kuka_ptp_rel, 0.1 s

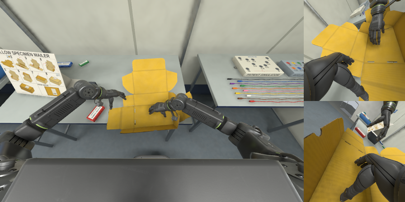R joints 31 36 -61 104 61 -54 -27, 408 -35 800, 0 4 -100, 22 97 3, 81, tips 13 -11 103, 18 89 104, 4 89 105, -11 90 102, -24 87 86. L joints 23 57 -37 113 69 -60 -5, 444 204 882, -13 -7 -99, -71 70 4, 81, tips 12 11 103, 18 -89 104, 4 -90 105, -11 -90 102, -24 -88 86. Torso joints 757. Base. Head 0 57. Camera 122 1 1413, 54 0 -84, 0 -100 0

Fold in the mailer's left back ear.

R: PTP_REL {A1 -0.01, A2 -0.15, A3 -0.05, A4 -0.48, A5 0.17, A6 0.18, A7 -0.36}
L: PTP_REL {A1 3.79, A2 -3.64, A3 -1.29, A4 -8.86, A5 2.07, A6 -3.36, A7 -4.23}
L: GRIP(80.1)
